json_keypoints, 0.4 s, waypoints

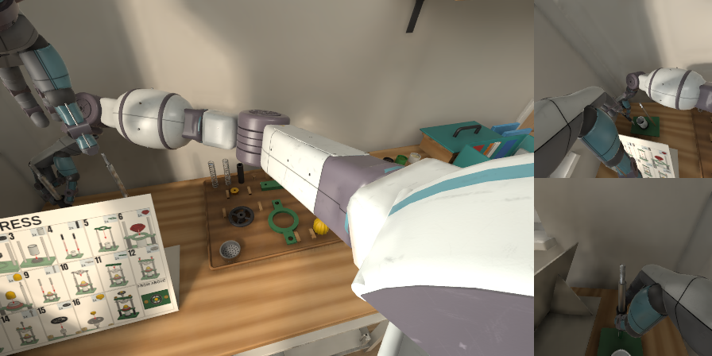R 889 -78 173, -32 36 -88, 77 64 -1, 6, tips 22 40 153, 24 77 154, 9 56 79. L 618 -133 455, 0 -1 -100, -100 1 0, 119, tips 22 14 152, 30 -130 154, 6 -130 154. Base. Head -52 42. Camera 181 -66 638, 46 -59 -66, -79 -62 0
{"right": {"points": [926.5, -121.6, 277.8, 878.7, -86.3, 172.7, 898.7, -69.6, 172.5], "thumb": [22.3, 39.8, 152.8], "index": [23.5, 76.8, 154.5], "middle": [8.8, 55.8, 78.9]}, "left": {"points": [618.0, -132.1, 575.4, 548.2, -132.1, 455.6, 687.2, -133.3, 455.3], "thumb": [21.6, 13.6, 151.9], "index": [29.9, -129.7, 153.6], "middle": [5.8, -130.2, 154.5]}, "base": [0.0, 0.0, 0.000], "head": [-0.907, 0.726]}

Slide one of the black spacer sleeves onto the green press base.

{"right": {"points": [926.3, -122.5, 212.6, 881.0, -85.4, 107.4, 896.3, -72.6, 107.2], "thumb": [24.4, 56.2, 147.9], "index": [26.6, 59.4, 148.4], "middle": [8.8, 55.9, 78.9]}, "left": {"points": [618.3, -132.5, 575.3, 548.4, -132.5, 455.5, 687.4, -133.7, 455.1]}, "base": [0.0, 0.2, 0.000]}
